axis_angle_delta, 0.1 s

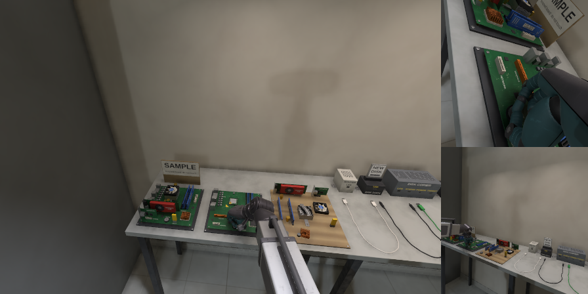R 653 115 5, 0 -1 -100, 77 63 -1, 0, tips 17 42 99, 21 50 99, 6 33 79, -8 29 71, -16 31 62. Base. Camera 41 172 782, 86 1 -52, 2 -100 0

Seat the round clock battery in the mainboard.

position: 0.1 0.1 0.5; rotation: -0.55 0.01 0.84 0.1; thumb: 0.1 0.6 0.0; index: 0.0 -0.6 -0.3; middle: 0.1 -0.1 -0.4; ring: 0.0 -0.1 -0.4; little: 0.0 -0.1 -0.3
base: 0.0 0.0 0.0
